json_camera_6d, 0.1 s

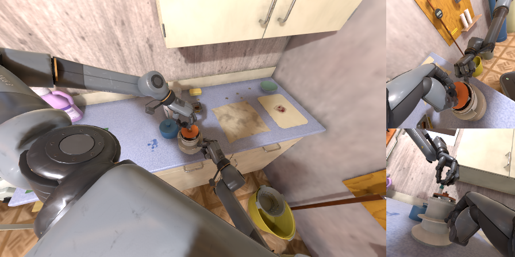R 37 86 656, -58 -14 80, -7 -97 -22, 0, tips 24 44 81, 23 47 124, 6 44 75, -13 40 67. L -38 -18 581, -1 59 80, -100 -6 3, 19, tips 16 -27 124, 25 -61 125, 6 -65 124, -14 -43 56. Base. Head 30 54. Camera 644, 0 -59 -81
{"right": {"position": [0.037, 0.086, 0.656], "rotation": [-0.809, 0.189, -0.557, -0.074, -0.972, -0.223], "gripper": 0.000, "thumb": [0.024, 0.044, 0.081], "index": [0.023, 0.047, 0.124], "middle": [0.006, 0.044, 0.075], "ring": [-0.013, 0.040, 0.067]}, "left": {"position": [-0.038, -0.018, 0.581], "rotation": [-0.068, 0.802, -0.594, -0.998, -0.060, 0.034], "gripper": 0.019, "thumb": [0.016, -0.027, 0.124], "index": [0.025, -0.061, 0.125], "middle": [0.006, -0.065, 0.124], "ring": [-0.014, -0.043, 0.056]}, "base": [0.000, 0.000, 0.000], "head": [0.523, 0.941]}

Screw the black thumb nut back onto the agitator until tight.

{"right": {"position": [0.038, 0.087, 0.660], "rotation": [-0.811, 0.186, -0.555, -0.076, -0.973, -0.216], "gripper": 0.000, "thumb": [0.024, 0.044, 0.080], "index": [0.024, 0.042, 0.122], "middle": [0.006, 0.043, 0.075], "ring": [-0.013, 0.040, 0.067]}, "left": {"position": [-0.009, -0.035, 0.583], "rotation": [0.071, 0.801, -0.594, -0.997, 0.058, -0.041], "gripper": 0.004, "thumb": [0.018, -0.046, 0.118], "index": [0.024, -0.052, 0.122], "middle": [0.006, -0.055, 0.121], "ring": [-0.013, -0.043, 0.056]}, "base": [0.000, 0.000, 0.000], "head": [0.523, 0.941]}
